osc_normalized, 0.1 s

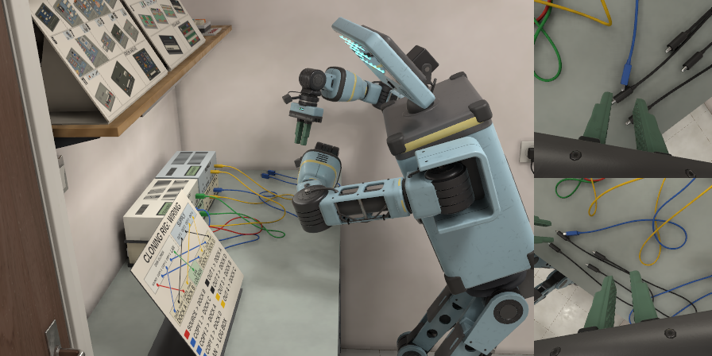R 437 -392 223, 20 22 -95, 75 -66 0, 18. L 393 -191 66, 22 -25 -94, -75 -66 0, 26. Base. Camera 279 1609 900, 13 -92 -37, -99 -12 -5

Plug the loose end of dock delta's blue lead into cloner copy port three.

[0.000, 0.000, 0.000, 0.000, 0.000, 0.000, 0.67, 0.029, -0.033, -0.031, 0.000, 0.000, 0.000, 0.60, 0.000, 0.000, 0.000]
